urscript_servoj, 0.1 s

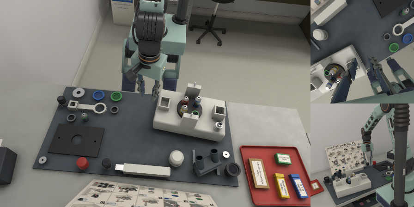R joints -11 11 -9 118 3 51 19, 424 23 181, 0 0 -100, -31 -95 0, 35. Torso joints 356. Base. Camera 862 56 767, -56 -1 -83, -9 99 5
servoj([-0.1957, 0.1972, -0.1555, 2.0660, 0.0440, 0.8827, 0.3296])
rq_move(190)
set_torso([0.356])
set_base([0.000, 0.000, 0.0000])

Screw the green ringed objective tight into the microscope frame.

servoj([-0.0660, 0.2297, -0.1508, 2.0420, 0.0373, 0.8734, -0.1220])
rq_move(177)
set_base([0.000, 0.000, -0.0001])
